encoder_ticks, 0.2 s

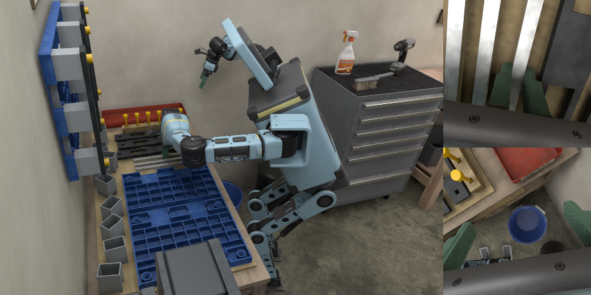R joints 144 76 -86 124 -86 92 44, 457 -350 230, 37 3 -93, 9 -100 0, 110. L joints 115 17 -90 85 -105 87 91, 576 59 25, 16 5 -99, 39 -92 1, 14. Torso joints 346. Base. Camera 251 1359 974, 4 -83 -56, -100 -8 5
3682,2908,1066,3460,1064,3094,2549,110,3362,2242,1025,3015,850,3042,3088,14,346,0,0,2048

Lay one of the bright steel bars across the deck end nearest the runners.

3683,2909,1066,3461,1065,3095,2550,110,3378,2261,1037,3040,864,3059,3090,0,346,0,0,2048
